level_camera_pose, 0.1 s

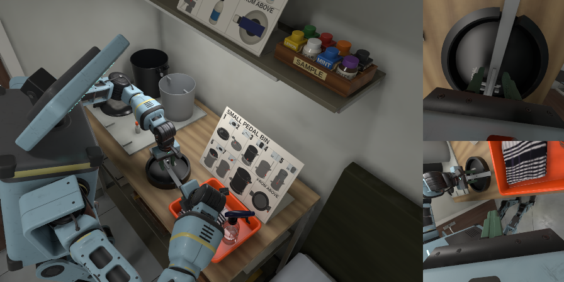R -45 883 593, -35 77 54, 47 64 -61, 0. L -147 1104 916, 0 100 -1, -85 -1 -53, 40. Base. Camera 1137, 3 72 70, 100 -5 0
R489721398465577554547564439000 L463776479500600499415499447040 B500500500

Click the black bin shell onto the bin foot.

R489721398465577553547564439000 L463766481500600499415499447042
